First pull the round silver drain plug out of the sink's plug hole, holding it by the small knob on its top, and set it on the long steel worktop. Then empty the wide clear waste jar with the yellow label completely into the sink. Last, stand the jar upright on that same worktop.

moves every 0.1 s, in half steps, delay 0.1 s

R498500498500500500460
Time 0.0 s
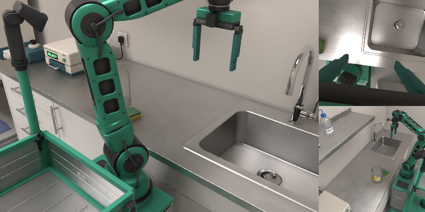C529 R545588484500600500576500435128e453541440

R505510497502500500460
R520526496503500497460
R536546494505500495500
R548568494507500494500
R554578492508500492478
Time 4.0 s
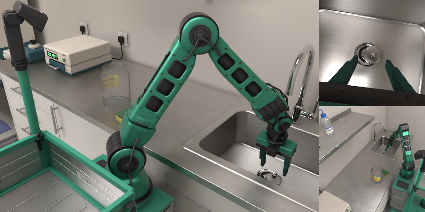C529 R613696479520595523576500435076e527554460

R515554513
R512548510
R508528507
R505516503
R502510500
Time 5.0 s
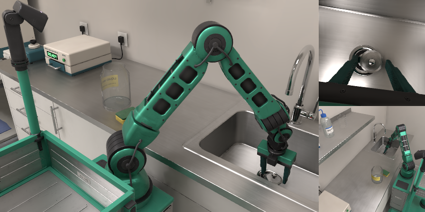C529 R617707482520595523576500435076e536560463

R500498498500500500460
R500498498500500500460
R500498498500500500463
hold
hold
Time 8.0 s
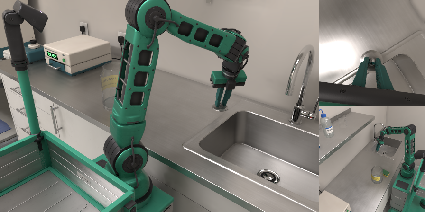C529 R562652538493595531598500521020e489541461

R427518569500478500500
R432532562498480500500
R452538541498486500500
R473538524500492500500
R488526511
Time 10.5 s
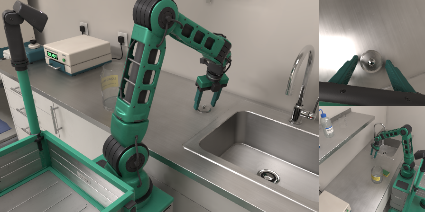C529 R552665551488595528593500537077e495543469

R498500498
hold
hold
hold
R500496498502500500460
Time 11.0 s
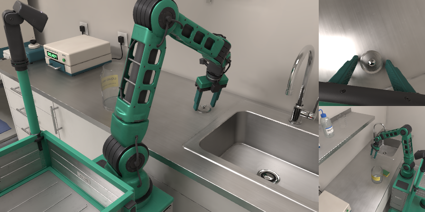C529 R552665551489595528593500537077e495543469

R500496498502500500460
R498498498500500500460
R498498498500500500460
R498498498500500500463
hold
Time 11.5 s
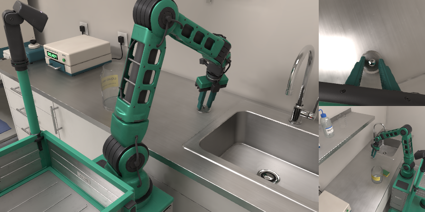C529 R552665551489595529593500537033e495543469

hold
hold
hold
hold
R500488498
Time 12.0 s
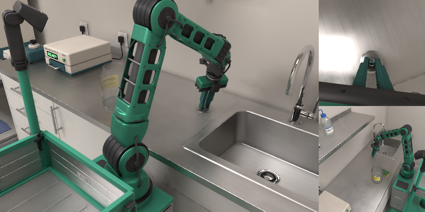C529 R551665551489595529593500537019e495543469

R496478499
R482478502
R471486506
R475500506
R488512503
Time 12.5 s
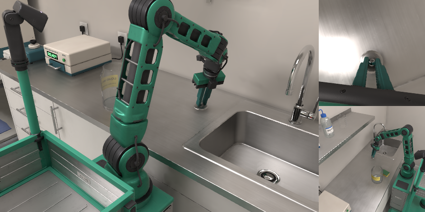C529 R547662553489595529593500537019e492542467

R496514499
R498510498
R500506498
R500502498
R500500498
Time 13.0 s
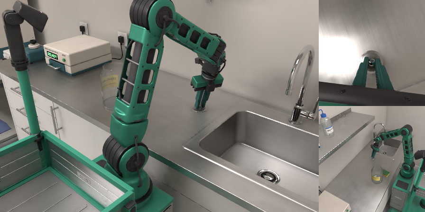C529 R547665553488595529593500537019e493542468

hold
hold
R498498498
hold
hold
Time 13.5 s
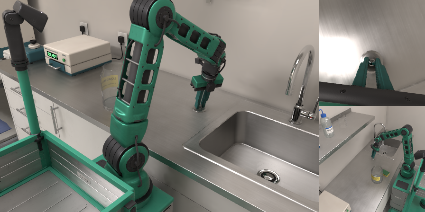C529 R547665553489595529593500537019e493542468

hold
R500500498500498500540
R500500498500498500540
R500500498500498500540
R500500498500498500540
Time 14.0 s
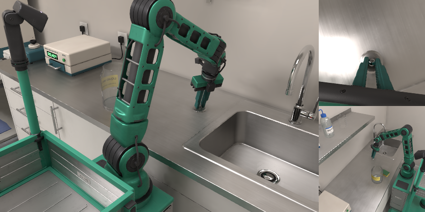C529 R547665553488595529592500538027e493542468

R500500498500498500540
R498494498500498500540
R498474500502500500540
R495452503504500501540
R484436512511490506540
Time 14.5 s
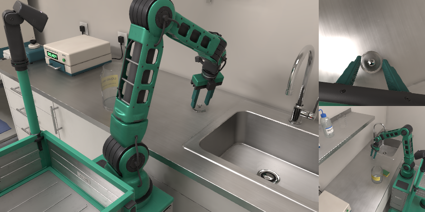C529 R546660554487595530592500539088e491542467

R478430521519480510539
R473438526521474512500
R469454527521474514500
R467466528520474516500
R469472525520472516500
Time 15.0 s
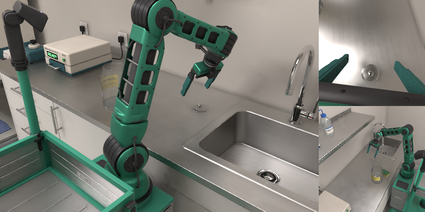C529 R539646561470586541581500558127e496543466

R466478524520472518500
R464480522521474520500
R462482523519474520500
R459484519519474520500
R452490516517474523500
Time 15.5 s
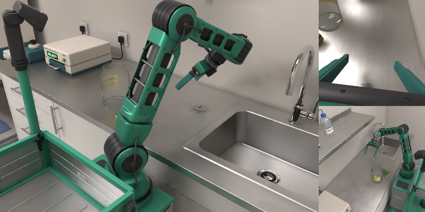C529 R530641568446571545564500577127e512549472

R450494513515476523500e595552533
R443496512515476523500e598556526
R444496508516476525500e599562523
R441492503514476526500e599568523
R442484496511476524500e594568518
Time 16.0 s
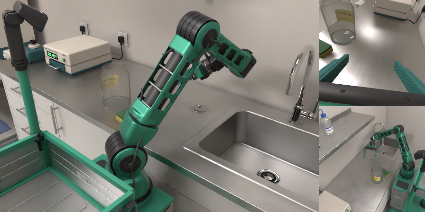C529 R515640571422550538544500590127e531559474

R439474493510476527500e595574512
R436468487510476527500e596580510
R433464484508476527500e590582509
R432460480506476525500e587588512
R427456477506474527500e587594516
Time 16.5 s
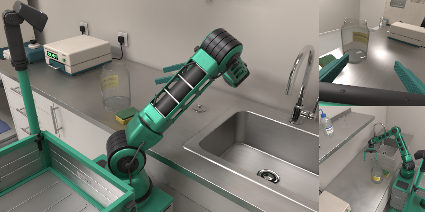C529 R497632568406527521522501598127e549574473

R425454475506474527500e580600521
R419454475504476528500e577606526
R417456475502478526500e568606530
R428464479500482520500e543580540
R441474484501488512500e520550543
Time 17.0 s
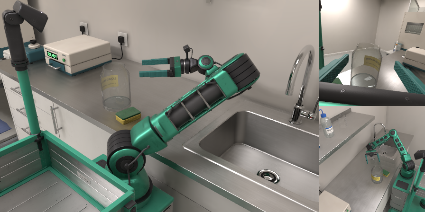C529 R476620563400503500500500600127e563592476

R457486491499494506500
R472494494
R487496497500500502500
R495498497
hold
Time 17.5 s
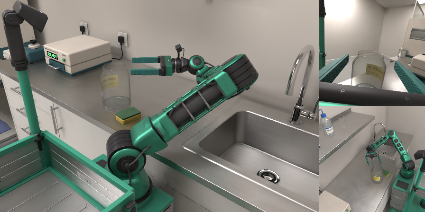C529 R470619562400499497497500600127e563592478

hold
R478498494500502500500
R458498493500504500500
R433498492502506498500
R421498493502506498500
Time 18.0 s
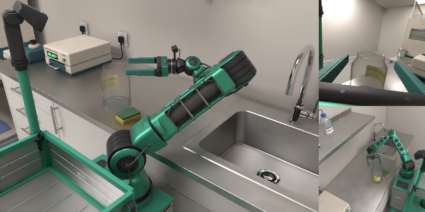C529 R462619561400500500500500600127e558586478

R431496493500504500500
R452498496
R469498497
R479498496
R491498498
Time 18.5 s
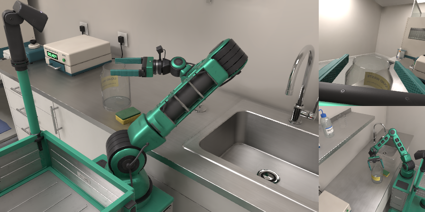C529 R449619561400500501501500600127e553580481

hold
hold
R498498498500500500460
R498498498500500500460
R500498498500500500460
